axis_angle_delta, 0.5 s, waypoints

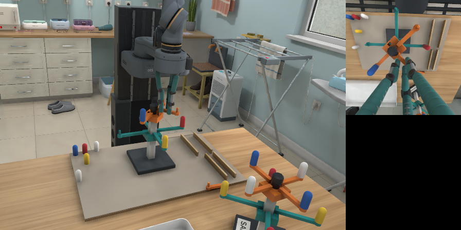R 504 -93 1064, 0 0 -100, -70 71 0, 18. Base. Camera 1320 -473 1467, -81 40 -43, 41 91 9

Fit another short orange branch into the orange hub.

position: 0.0 0.0 -2.0; rotation: 0.38 -0.93 0.00 1.0; gripper: 1.0
base: 0.0 0.0 0.0
